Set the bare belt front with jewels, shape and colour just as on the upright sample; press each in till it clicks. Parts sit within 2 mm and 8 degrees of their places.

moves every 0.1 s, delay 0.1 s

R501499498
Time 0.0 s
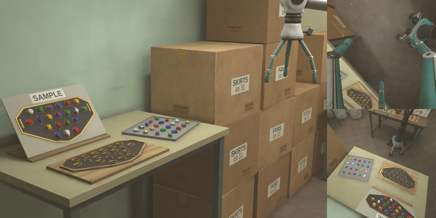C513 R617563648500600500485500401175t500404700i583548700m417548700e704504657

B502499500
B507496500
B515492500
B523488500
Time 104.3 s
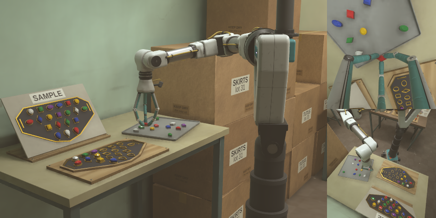C513 R478625710500600500511500401015t500486699i511507698m487507699e568538732

R470499416499493500500e446506481
R470498417499493500500
R470499416500493500500
R469498416500493501500
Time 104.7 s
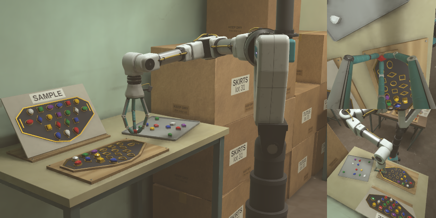C513 R468625683500600500519500402015t500486699i511507698m487507699e551540726

R469498416500493501500
R470498417499493501500e443507458
R471499418499493500500e444503454
R473503425500493500500
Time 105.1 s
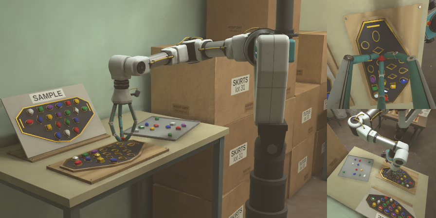C513 R457625655500600500527500404015t500486699i511507698m487507699e531543714

R477507435500493501500
R483512452500494501500
R490516468499495501500
R495513482i494497498m508496497
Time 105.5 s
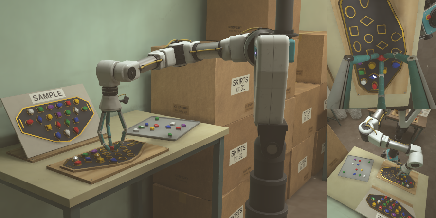C513 R450628635500600500534500406015t500486699i511507698m487507699e516545700

hold
hold
hold
hold
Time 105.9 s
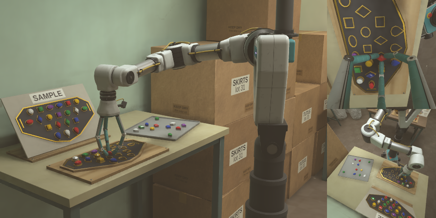C513 R449631632500600499536499407016t500486699i512507698m487507699e514547697

R501499499501500500500
hold
hold
R501499499m509496497
hold
